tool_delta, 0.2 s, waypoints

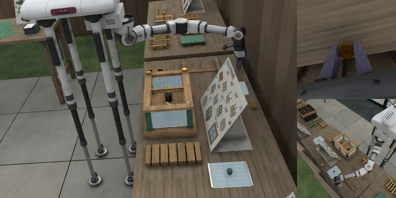R 453 1017 1752, 2 100 -1, 2 1 100, 25. Base. Camera 1058, -6 56 82, 99 11 0

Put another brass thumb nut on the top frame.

R543457441500501467475 B500500500
